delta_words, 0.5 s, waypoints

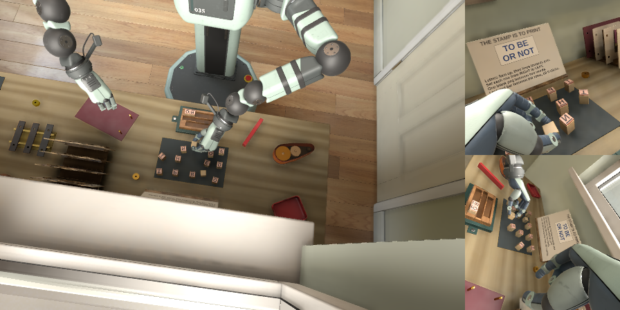R -287 849 406, -1 100 -4, 66 -3 -75, 12, tips 13 22 104, 13 57 105, 5 36 62, -8 34 55. L -43 979 332, -59 80 5, 13 3 99, 5, tips 13 -26 104, 13 -52 105, 6 -37 57, -9 -34 51. Base. Camera 1026, 8 95 29, 100 -8 0

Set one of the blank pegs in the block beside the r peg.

R right 0 close 1t500500500i500499500m500500500r500500500 L right 11 up 24 away 88 ccw 1 close 5t501490497i501510497m500499496r500499497 B500500500
